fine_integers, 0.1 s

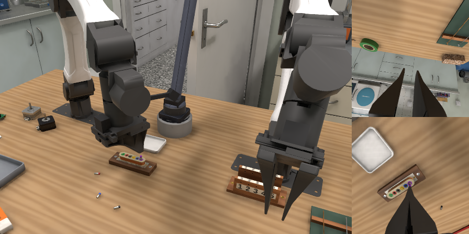R 192 15 58, 1 3 -100, 34 94 3, 0. L 302 330 128, 66 -1 -75, 0 100 0, 21. Camera 640 344 457, -77 -41 -50, -47 88 0
19210,1485,5844,5478,30846,484,0,30203,32992,12750,41,24177,-74,2100

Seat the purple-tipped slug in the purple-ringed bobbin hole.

19311,1452,5635,5473,30802,401,0,30205,32990,12755,32,24171,-73,2100
